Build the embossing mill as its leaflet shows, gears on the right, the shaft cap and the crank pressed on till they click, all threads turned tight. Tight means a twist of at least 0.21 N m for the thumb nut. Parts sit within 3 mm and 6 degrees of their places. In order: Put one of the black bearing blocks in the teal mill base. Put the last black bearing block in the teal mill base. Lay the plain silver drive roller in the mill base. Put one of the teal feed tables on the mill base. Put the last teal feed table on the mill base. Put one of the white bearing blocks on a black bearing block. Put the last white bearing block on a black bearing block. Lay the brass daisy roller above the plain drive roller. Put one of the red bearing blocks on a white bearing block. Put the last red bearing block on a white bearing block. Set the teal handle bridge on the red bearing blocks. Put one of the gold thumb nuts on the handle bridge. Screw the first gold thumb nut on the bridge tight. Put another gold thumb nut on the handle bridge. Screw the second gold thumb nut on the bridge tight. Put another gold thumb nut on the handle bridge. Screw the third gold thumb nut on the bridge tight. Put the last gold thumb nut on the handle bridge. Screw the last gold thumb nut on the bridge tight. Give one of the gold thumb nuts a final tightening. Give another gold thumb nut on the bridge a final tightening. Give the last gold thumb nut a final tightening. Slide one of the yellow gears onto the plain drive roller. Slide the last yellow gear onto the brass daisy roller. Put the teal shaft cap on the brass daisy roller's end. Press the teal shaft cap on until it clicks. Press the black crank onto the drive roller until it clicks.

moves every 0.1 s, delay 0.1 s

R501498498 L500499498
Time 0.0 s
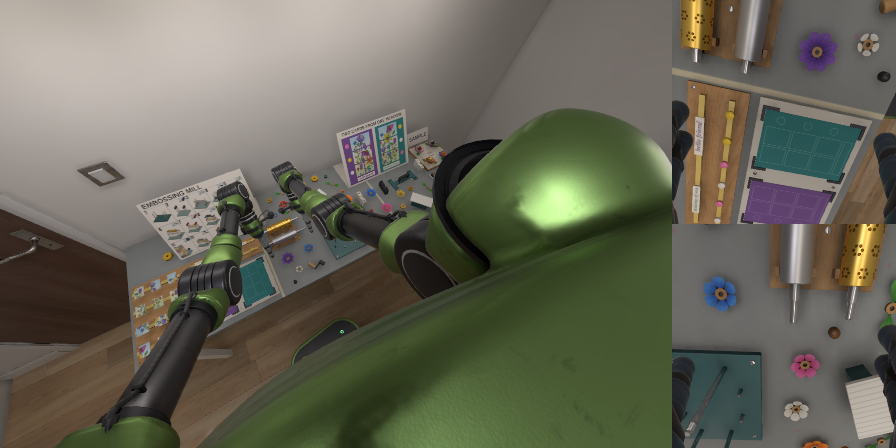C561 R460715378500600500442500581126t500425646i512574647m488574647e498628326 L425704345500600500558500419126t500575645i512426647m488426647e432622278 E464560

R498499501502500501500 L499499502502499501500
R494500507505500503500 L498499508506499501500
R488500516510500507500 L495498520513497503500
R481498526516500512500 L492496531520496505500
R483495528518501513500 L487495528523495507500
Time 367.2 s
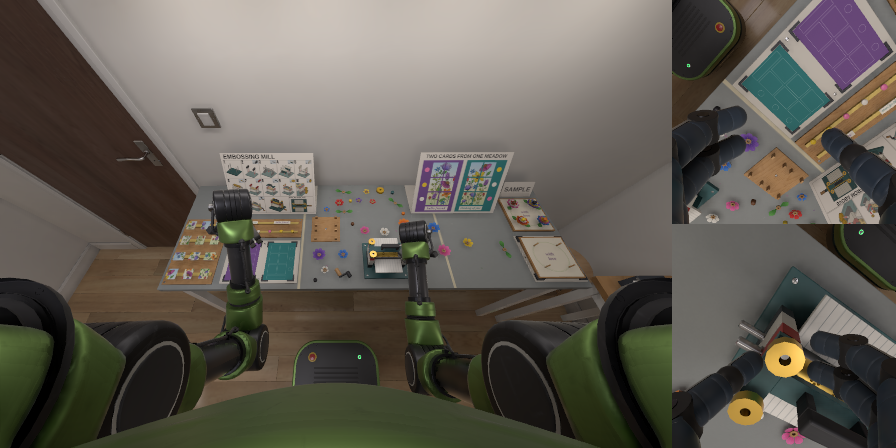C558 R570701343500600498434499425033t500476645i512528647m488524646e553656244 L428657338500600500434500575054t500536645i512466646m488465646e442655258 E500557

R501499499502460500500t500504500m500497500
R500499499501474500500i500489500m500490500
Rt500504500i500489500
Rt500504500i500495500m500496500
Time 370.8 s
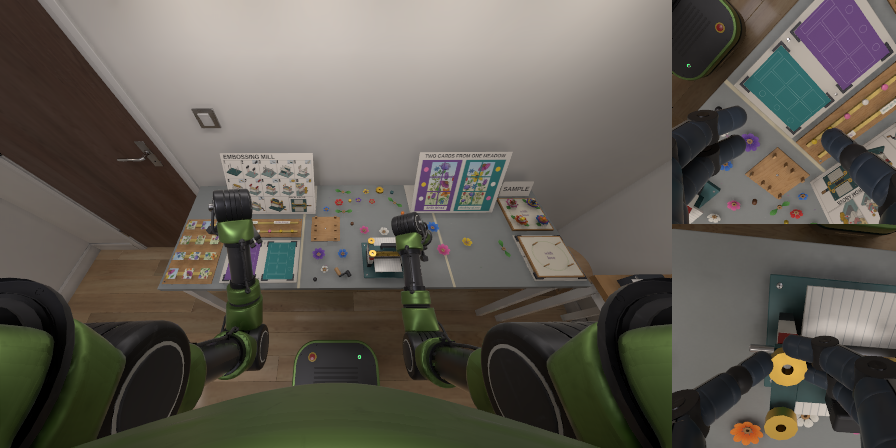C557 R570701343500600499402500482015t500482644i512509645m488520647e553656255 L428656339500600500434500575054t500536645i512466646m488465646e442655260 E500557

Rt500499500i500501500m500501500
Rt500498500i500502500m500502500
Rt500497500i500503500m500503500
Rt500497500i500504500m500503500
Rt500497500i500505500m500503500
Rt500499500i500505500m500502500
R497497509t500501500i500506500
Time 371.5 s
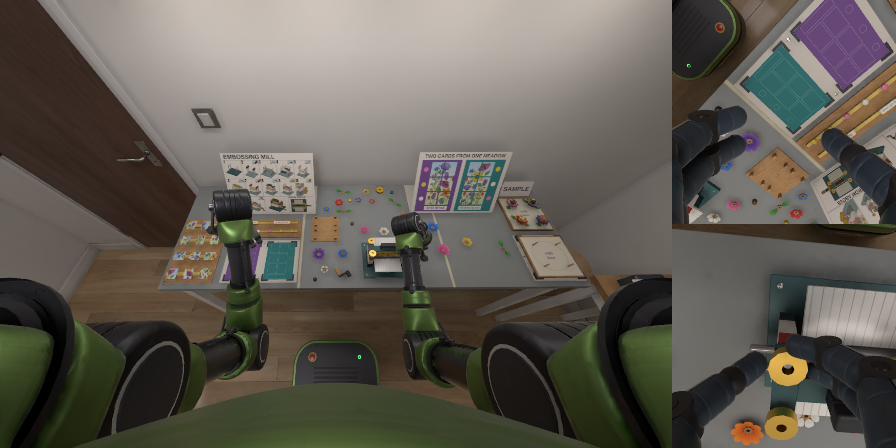C557 R570701343500600499402500482021t500479644i512511644m488524647e552656255 L428656339500600500434500575054t500536645i512466646m488465646e442655260 E500557

R497497509
R497493509502501500500i500505501
R495474508505505501500i500505501
R493454508509512501500
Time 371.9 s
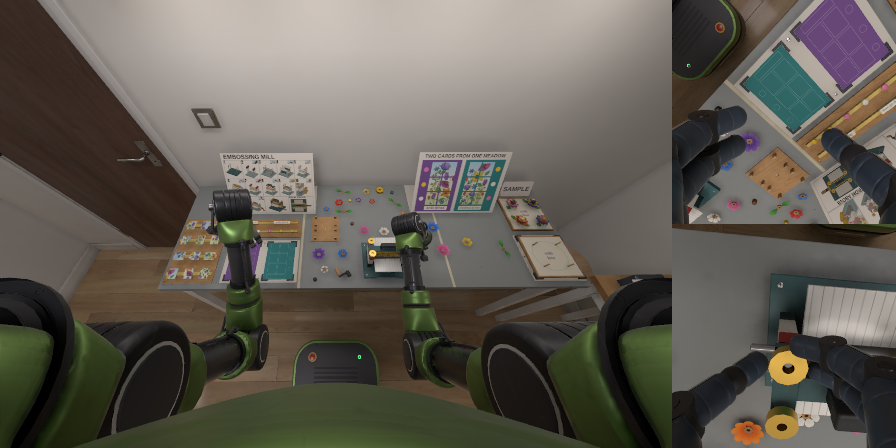C557 R569699344500600501401500483024t500480644i512517645m488524647e553656256 L428656339500600500434500575054t500536645i512466646m488465646e442655259 E500557

R491456501514523503500
R488472496521533505500t500499501i500504501
R485488492528542510500t500497501i500505501
R483496492533546514500t500496501m500499499
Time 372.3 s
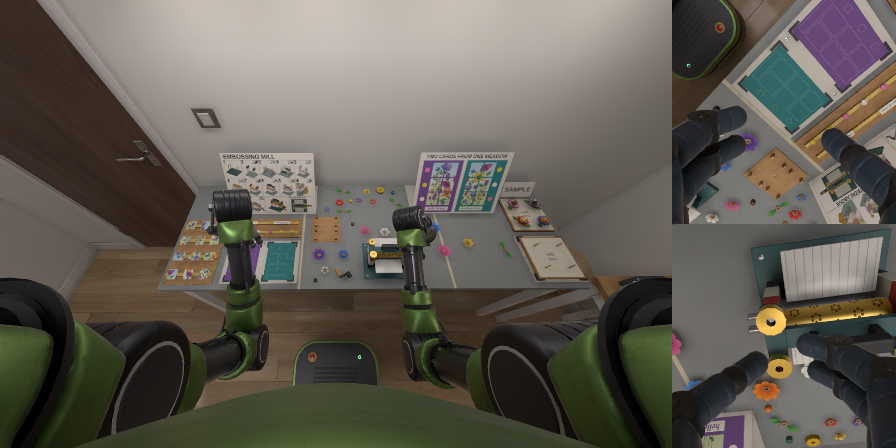C558 R565688343499596527402493521026t500479644i512520645m488524647e553656251 L428657338500600500434500575054t500536645i512466646m488465646e442655258 E500557

R483499493535548520500t500497501i500504501
R482501495535547525500t500498501
R483501496531545529500
R483501497525543532500t500499500
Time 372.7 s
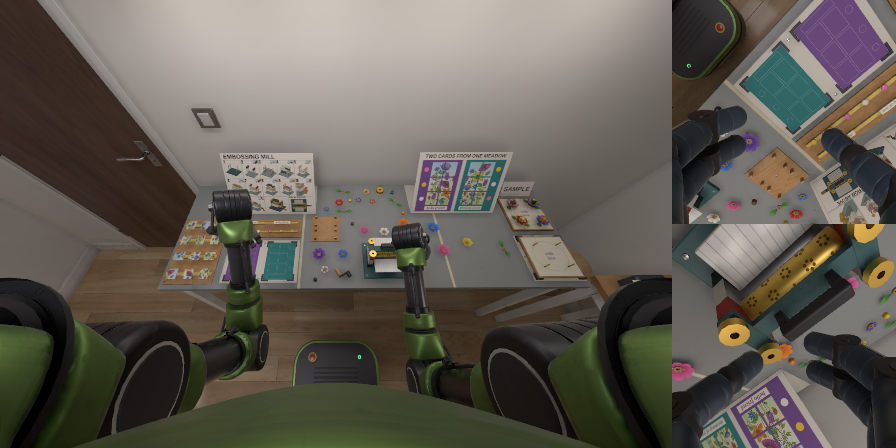C558 R560688344498581559426459554030t500476645i512523646m488523646e553656237 L428657339500600500434500575054t500536645i512466646m488465646e442655259 E500557

R483500497517541534500
R482500497510539536500
R482500497505538537500
R482500498501537538500
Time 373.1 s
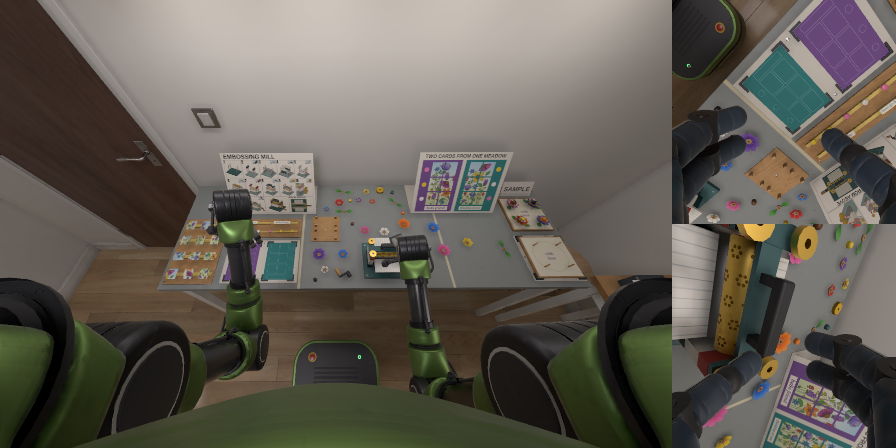C558 R554688343499570572478430568031t500475645i512523646m488523646e554656231 L428657339500600500434500575054t500536645i512466646m488465646e442655259 E500557

R482499498500537538500
R482499498498536538500
R482499498495537537500
R482499499490538536500
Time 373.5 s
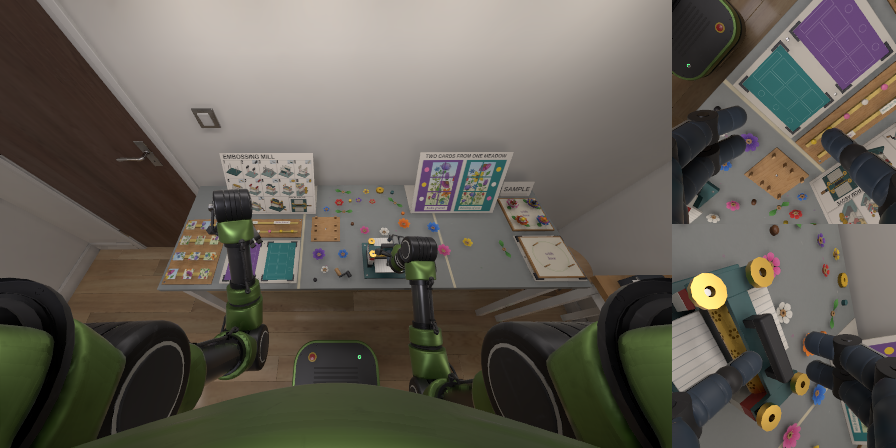C558 R548688343500571571537434566031t500475645i512523646m488523646e553656231 L428657339500600500434500575054t500536645i512466646m488465646e442655258 E500557

R482498500482540534500
R482498501474542532500
R482498501468544528500
R482498501465546524500
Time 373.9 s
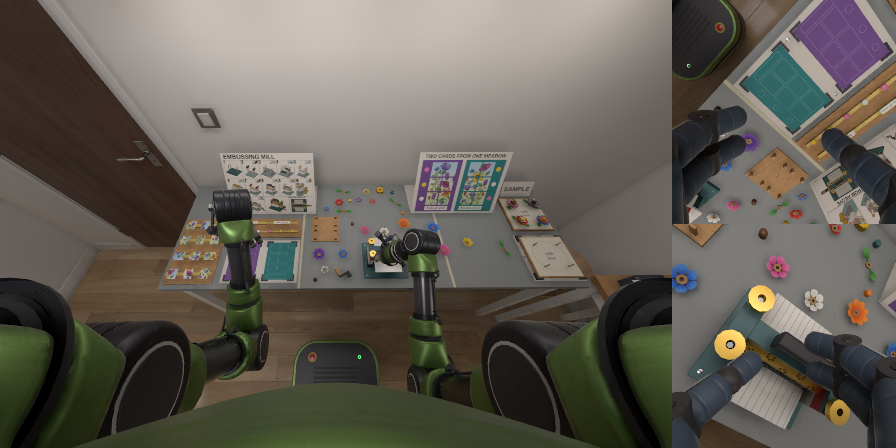C558 R542688343501586551583471548031t500475645i512523646m488523646e553656240 L428657339500600500434500575054t500536645i512466646m488465646e442655259 E500557

R481499501464548519500
R482501501465548514500
R484514500470542509500
R487526499477534505500
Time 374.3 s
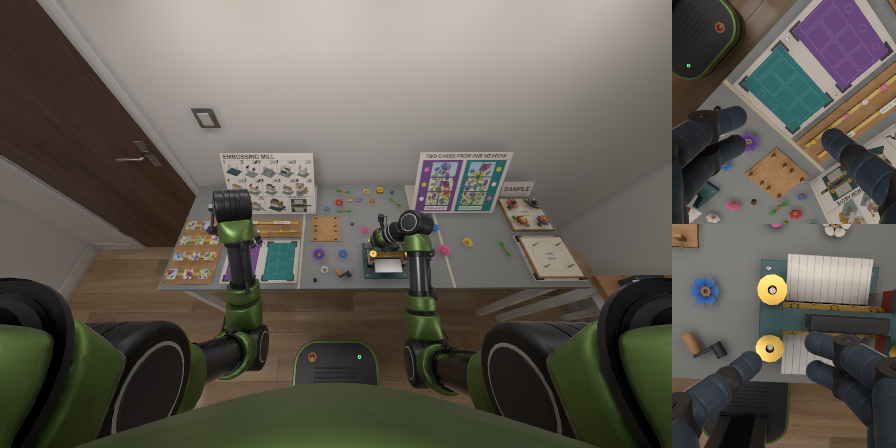C558 R536689343501599513600499503031t500475645i512523646m488523646e553656252 L428657338500600500434500575054t500536645i512466646m488465646e442655258 E500557

R492526499486522503500
R496515499493512501500
R499505499
R500501499499502500500
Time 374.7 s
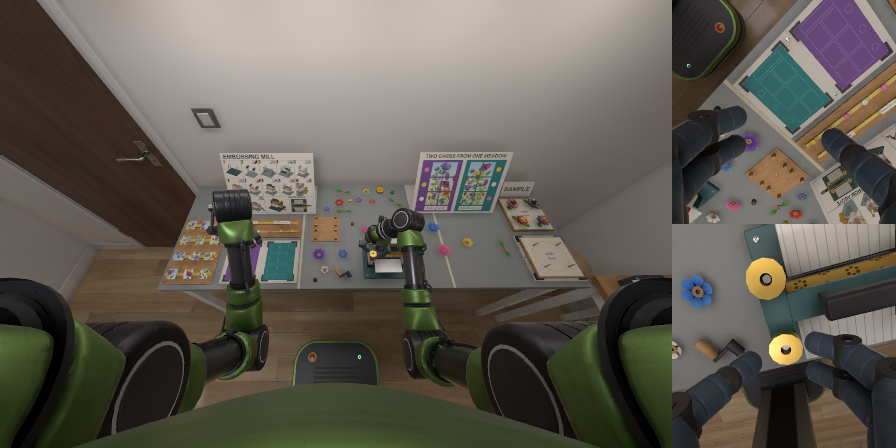C558 R534696342500600500599500484031t500475645i512523646m488523646e553656255 L428657338500600500434500575054t500536645i512466646m488465646e442655258 E500557

hold
hold
hold
R500502499
R500505498501500500500
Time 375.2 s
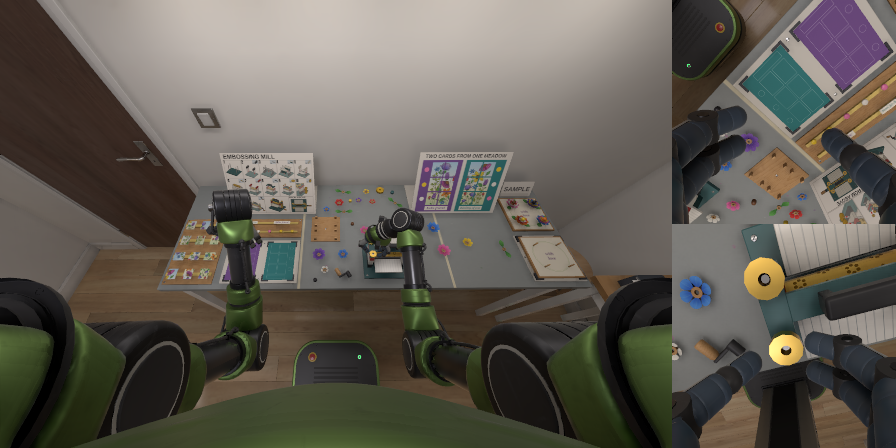C558 R534696343500600499598500483031t500475645i512523646m488523646e553656255 L428657338500600500434500575054t500536645i512466646m488465646e442655258 E500557

R500510498
R500513498
R500511499
R500507499t500503500i500497500m500497500
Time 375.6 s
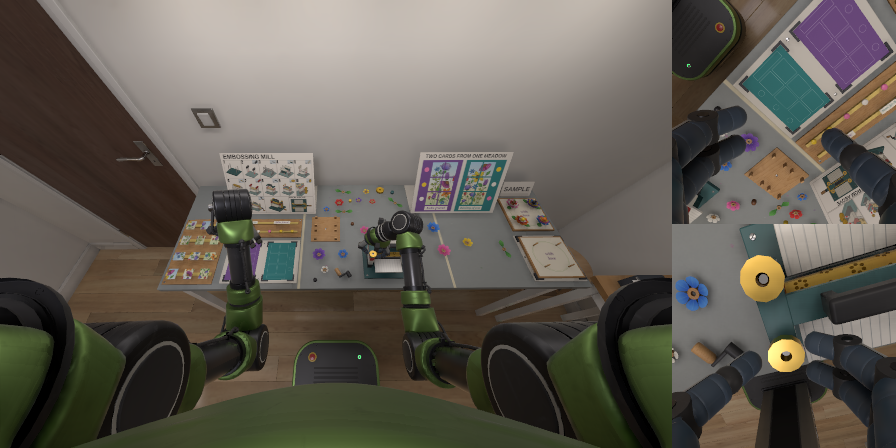C558 R534700342500600500598500483031t500475645i512523646m488523646e553656254 L428657338500600500434500575054t500536645i512466646m488465646e442655258 E500557

Rt500510500i500496500m500491500
Rt500507500m500496500
Ri500496500m500496500
Rt500499500i500496500m500501500
